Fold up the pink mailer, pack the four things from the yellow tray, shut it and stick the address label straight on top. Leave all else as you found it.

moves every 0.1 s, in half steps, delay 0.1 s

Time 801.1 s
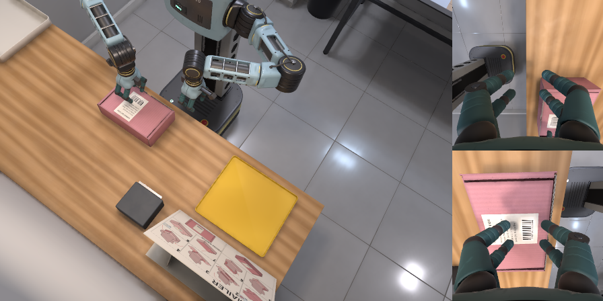C567 R435774420500600500557500582049t519465631i519530631m481530632r481467631e402711487 L494770409500600500444500417043t518530631i519471631m481471631r481529631e570719410

R406440554
R407442553e455476567 L499500503
R405446552e461480565
R401450549e464484563
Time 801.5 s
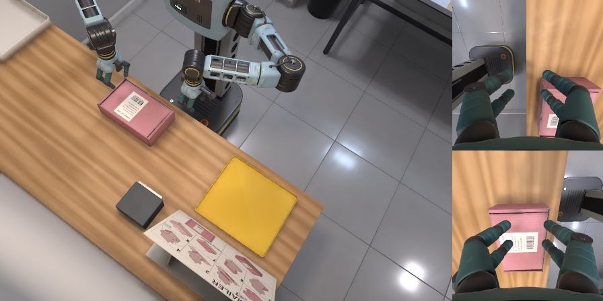C567 R420765428500600500557500582050t519467631i519533631m481533631r481466631e393706498 L494770409500600500444500417045t518531631i519470631m481469631r481530631e570719410

R396454547
R401458543
R427470532
hold
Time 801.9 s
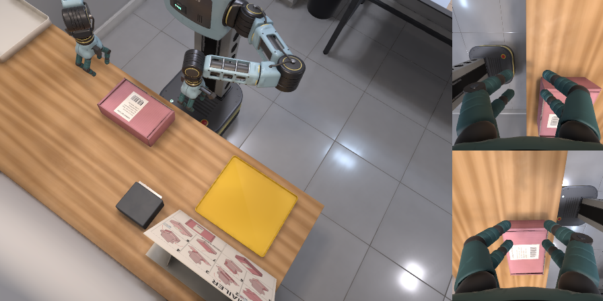C567 R403757435500600500557500582050t519467631i519533631m481533631r481466631e387704509 L494770410500600500444500417045t518531631i519470631m481469631r481530631e570718410

hold
hold
R501498502
hold
